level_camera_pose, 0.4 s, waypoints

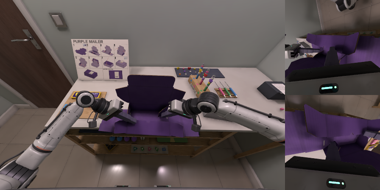R 122 510 304, -43 85 30, -89 -46 3, 0. L -47 495 260, 70 72 1, -72 70 0, 0. Base. Head 0 48. Camera 1327, 0 74 67, 100 0 0
R530627326457585530411454503000 L488624315570572501428570500000 B500500500 E500500

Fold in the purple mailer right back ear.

R525629332461586533409458503000 L488625315569572500428569499000 E499500
